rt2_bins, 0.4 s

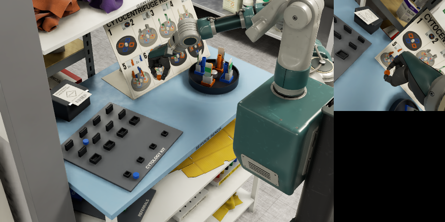R 634 -182 107, -1 1 -100, 97 24 0, 7, tips 15 31 124, 16 60 126, 7 46 62, -10 42 56, -22 42 51. Base. Camera -343 834 1113, 52 -56 -64, -74 -68 0

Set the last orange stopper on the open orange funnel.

0 111 57 141 128 128 128 255 128 128 128 128 128 128 128 128 128 128 128 128 128 128 128 128 128 128
